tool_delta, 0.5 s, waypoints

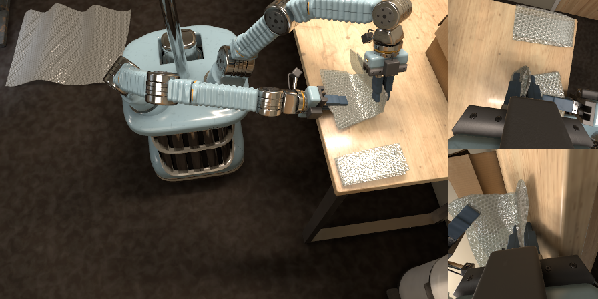R 299 1052 604, 95 28 13, -28 96 -5, 9. L 382 967 576, 7 86 -51, -99 0 -13, 15. Camera 1930, -3 91 40, 100 4 0

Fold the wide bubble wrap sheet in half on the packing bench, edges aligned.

R500499499501500501497 L500509500500500500579
